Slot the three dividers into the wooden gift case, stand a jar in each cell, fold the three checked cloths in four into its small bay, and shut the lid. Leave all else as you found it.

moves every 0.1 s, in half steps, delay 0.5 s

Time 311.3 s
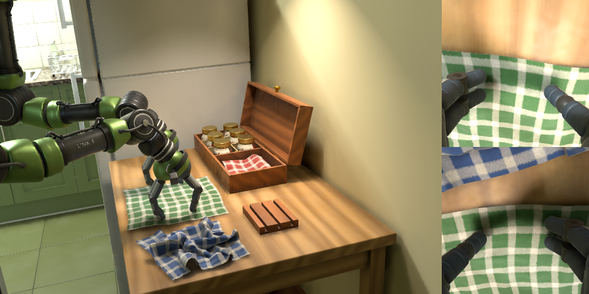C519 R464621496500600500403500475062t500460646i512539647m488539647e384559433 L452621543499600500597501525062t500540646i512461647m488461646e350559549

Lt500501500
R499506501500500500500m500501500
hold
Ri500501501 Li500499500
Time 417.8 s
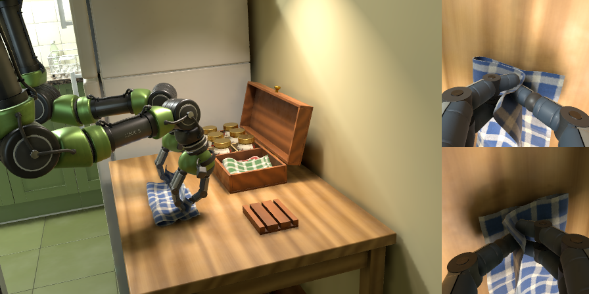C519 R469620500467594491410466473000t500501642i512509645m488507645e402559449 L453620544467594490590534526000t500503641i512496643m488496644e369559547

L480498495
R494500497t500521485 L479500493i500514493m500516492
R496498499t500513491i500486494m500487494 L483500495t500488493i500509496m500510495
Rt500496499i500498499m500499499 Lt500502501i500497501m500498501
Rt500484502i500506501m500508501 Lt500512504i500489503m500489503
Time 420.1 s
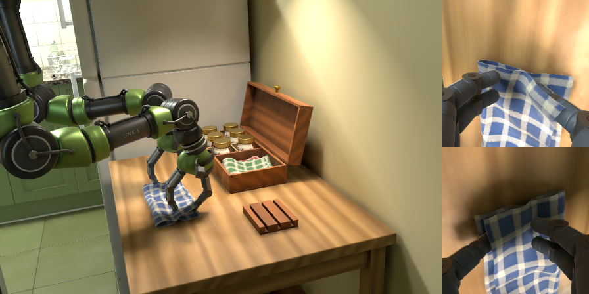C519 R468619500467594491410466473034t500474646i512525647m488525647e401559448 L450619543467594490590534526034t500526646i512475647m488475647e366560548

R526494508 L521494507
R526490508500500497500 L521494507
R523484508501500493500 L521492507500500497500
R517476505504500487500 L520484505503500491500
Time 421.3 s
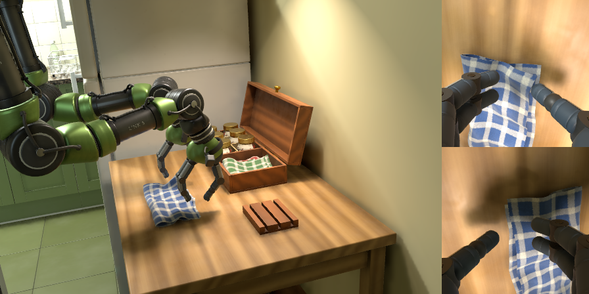C519 R477613502477597494407477473035t500474646i512525647m488525647e404559450 L459615545475596492593526527034t500526646i512475647m488475647e370559547

R483492497520526480500t500499500i500501500m500501500 L497490480497498466500
R483492497518526481500m500501500 L497490480497498466500
R483492497518526481500 L497492480497498466500
R487492499515522484500 L498492484497498472500
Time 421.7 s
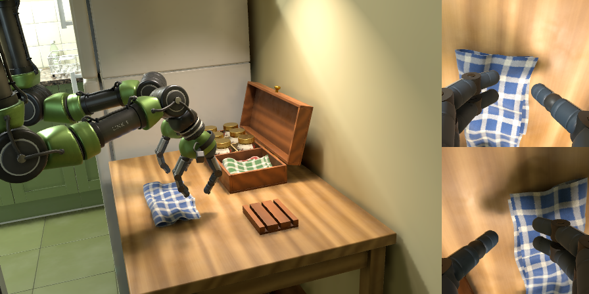C519 R476610502490599503402491481037t500473646i512527647m488526647e397560445 L460611544490599494595511528034t500526646i512475647m488475647e364560548

R489494500513516487500 L497494489498498479500
R493496499 L499496493
L499498496500500494500
hold
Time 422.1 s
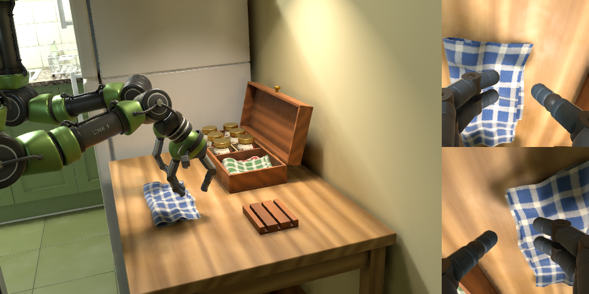C519 R474609502503599515400503495039t500472646i512527647m488527647e389560439 L460609541509599492595494529034t500526646i512475647m488475647e354559548

hold
hold
R493506499503504497500 L494506500499500496500
R489512497504508493500 L490512499497498492500
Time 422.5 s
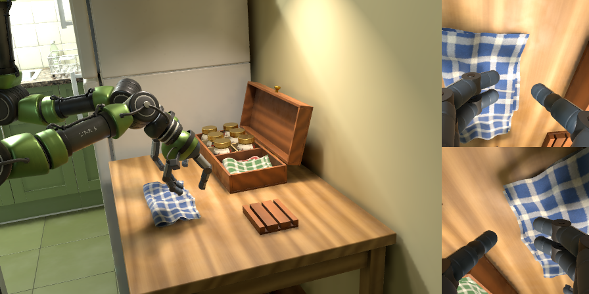C519 R473608502511597521401510504039t500472646i512527647m488527647e385559435 L460608539520598492594483530034t500526646i512475647m488475647e347559550

R482524496507514487500 L483524495497496483500
R476532496510518484500 L480532492494496477500
R472538495513520481500 L476538490494496475500
R474538495513518481500 L477538492493496476500
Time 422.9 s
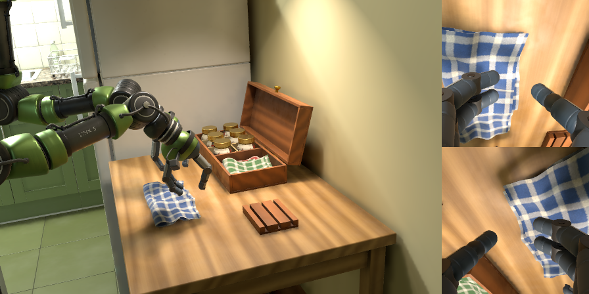C519 R473608502511597521401510505039t500472646i512527647m488527647e384559434 L460608539521597492594483530034t500526646i512475647m488475647e347559550

R482534496508514486500 L483534492496498482500
R489528497506510491500 L489528494497498489500
R494524500 L494524497
R497522500 L499522499
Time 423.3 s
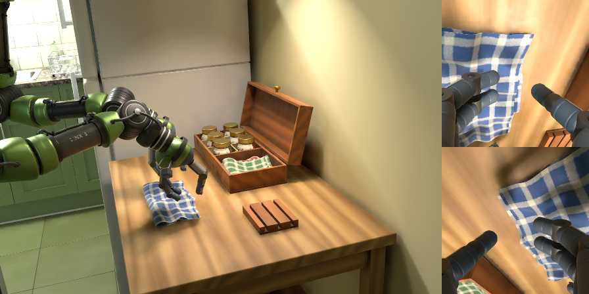C519 R470612502519595523402516513039t500472646i512527647m488528647e382558431 L458612539530595490591475532034t500526646i512475647m488475647e342558551

R500518500 L500518500
R499514499 L500512500
hold
hold
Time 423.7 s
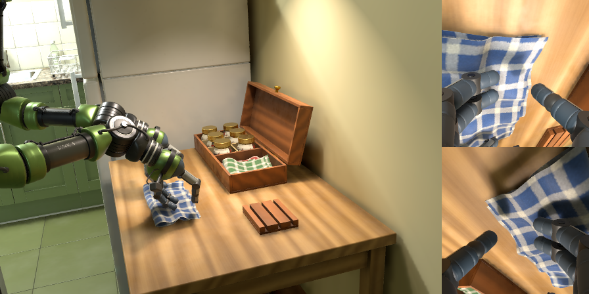C519 R468618501528592526405523522039t500472646i512527647m488528647e379557426 L456617537539591488588467534034t500526646i512475647m488475647e336556552

hold
hold
Ri500501500 L499500499
R499500504500498500500 L496500501
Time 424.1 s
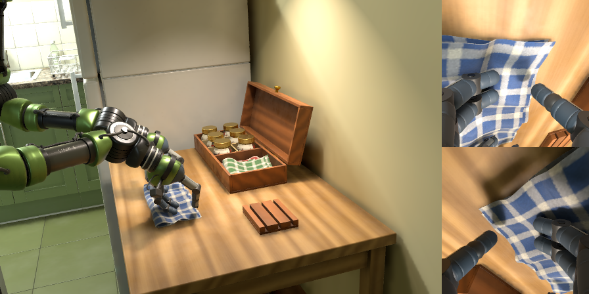C519 R468621501528592526405523522039t500472646i512527647m488528647e380557426 L456620537539591488588467535034t500526646i512475647m488475647e336556552

R499500510500496500500 L490500507
R497500517503494500500 L485500513
R497500523503492500500i500502500 L482500516
R496500524503492500500 L480500517
R497500525503490500500 L478500517
R497500525503490500500 L476500519
R499498527504490499500 L475498517
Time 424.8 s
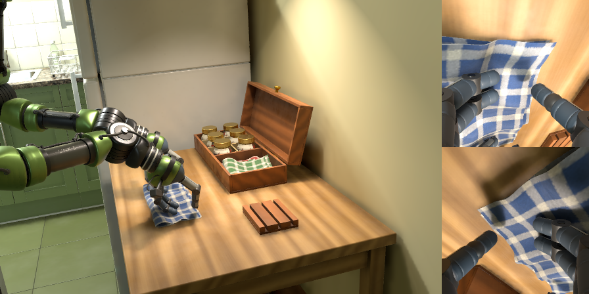C519 R468621502528592526405523521039t500472646i512527647m488528647e380557427 L456621538539591488588467535034t500526646i512475647m488475647e335556552

R498498528506490500500 L475498517
R498498528506490500500 L473500516
R496500530504490501500 L472500514
R496500530504488501500 L469500512
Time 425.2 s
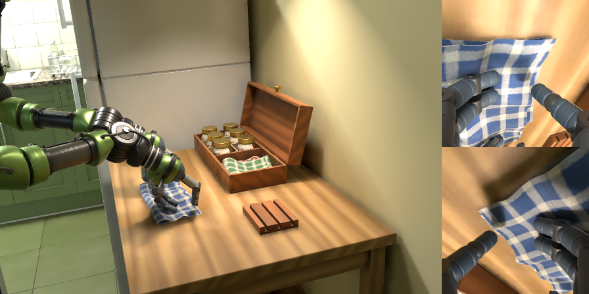C519 R467621505527592529404522517039t500472646i512527646m488528647e381558427 L453621540539591488588467535034t500526646i512475646m488475647e332555551

R496500530504488501500 L466498512
R498500531506488500500 L468498510
R498500531506488500500i500500501 L466500509
R498500531506488500500 L466500506
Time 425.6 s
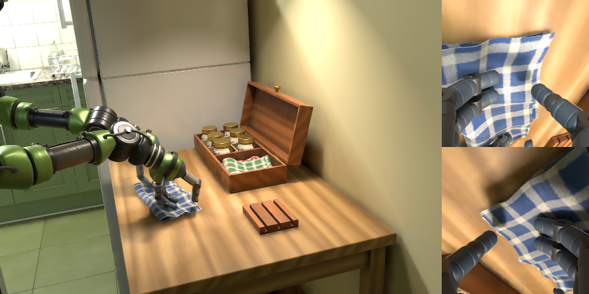C519 R467621510525591533403522512039t500472646i512528646m488528647e382558429 L449621543539591488588467535034t500526646i512475647m488475647e328554550

R496500530504488501500 L466500503
R496500530504488501500 L465500499
R496500530504486501500 L465500496
R496500530506486500500i500502500 L465500493
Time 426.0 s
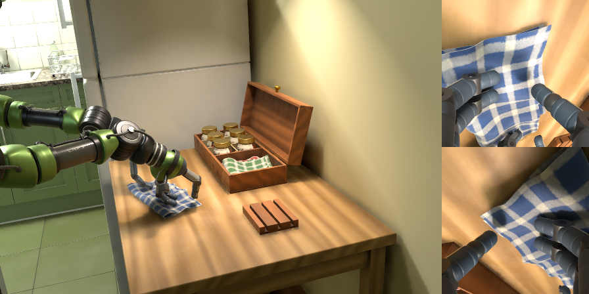C519 R466621515522591536402521507039t500472646i512528646m488528647e384558430 L444621545539591488588467535034t500526646i512475647m488475647e323552549

R498500528506486500500 L467498490
R498500528506488500500 L467500488
R499500527504488501500i500502500 L470500482
R497500525504488501500 L470500479
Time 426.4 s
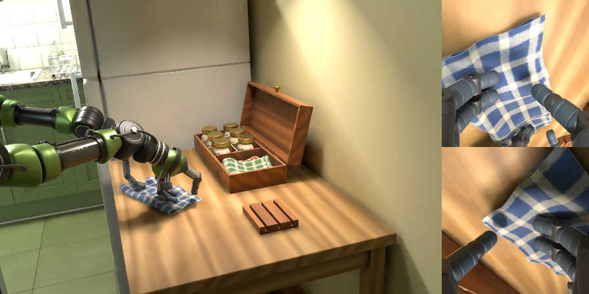C519 R466621520519590540402521500039t500472646i512527647m488528647e385559432 L438621546539591488588467535034t500526646i512475647m488475647e319550549

R497500525504488501500 L473500476
R496500524504488501500 L476500476
R497500523504488501500 L478500473
R497500520504488501500 L481500471
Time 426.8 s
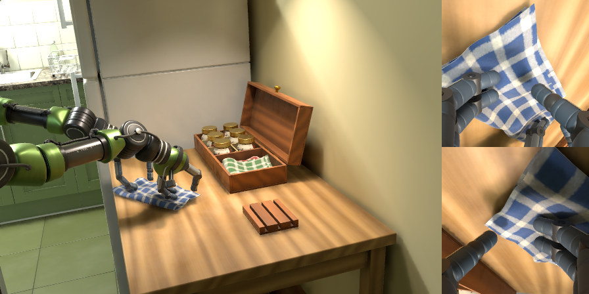C519 R465621525515589544402520493039t500472646i512527646m488528647e386559434 L433620545539591488588467535034t500526646i512475647m488475647e314547551

R497500520504488501500i500501501 L485500466
R497500520504488501500 L487500465
R499500518504488501500 L491500463
R499500516504488501500 L494500463
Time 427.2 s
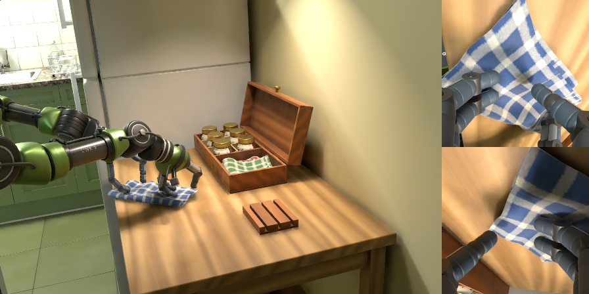C519 R465621530512588546403520487039t500472646i512528646m488528647e388559436 L428621542539591488588467535034t500526646i512475646m488475647e312545557

R497500514504490501500 L495498462
R497500511504490501500 L498498462
R497500511504490501500 L501500462
R499500510504490501500 L504500462
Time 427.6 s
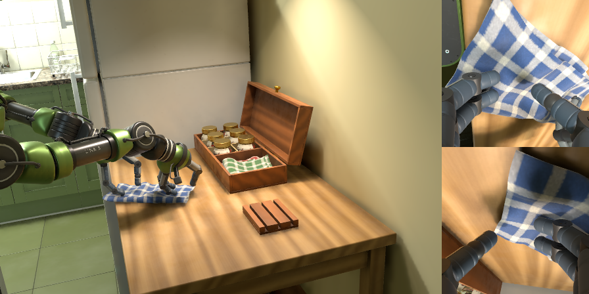C519 R465621533508587549404519481039t500472646i512528647m488528647e389560437 L425621537539591488588467535034t500526646i512475646m488475647e313544567

R499500507503492503500 L505500463
R499500507503492503500 L505500463
L505500469
hold
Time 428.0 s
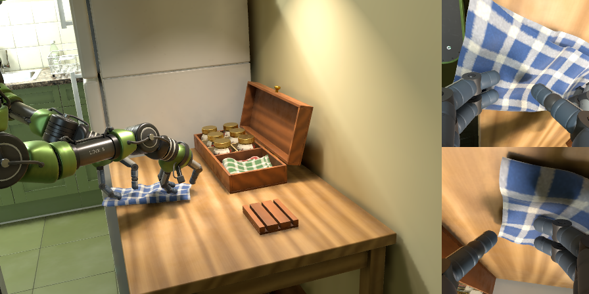C519 R464621536504586551405519475039t500472646i512528647m488528647e390560439 L425621531539591488588467535034t500526646i512475647m488475647e319545575

hold
hold
Ri500501500
hold
